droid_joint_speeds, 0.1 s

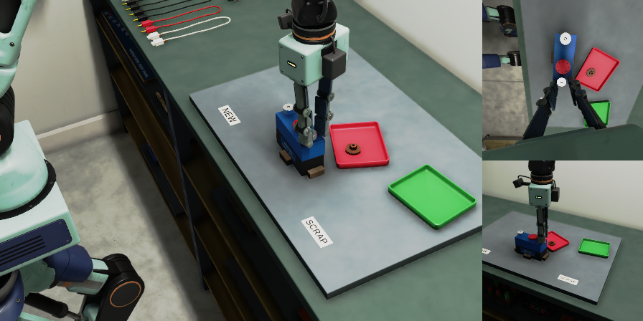R joints 13 27 -5 96 3 56 56, 514 -150 115, 0 0 -100, 97 24 0, 27. Torso joints 282. Base. Camera 78 -808 761, 31 68 -67, 88 -47 -7

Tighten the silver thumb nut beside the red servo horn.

[0.30, -0.02, 0.38, 0.01, -0.16, -0.02, -1.73, 0.88, 0.000, 0.000, 0.000, 0.00]
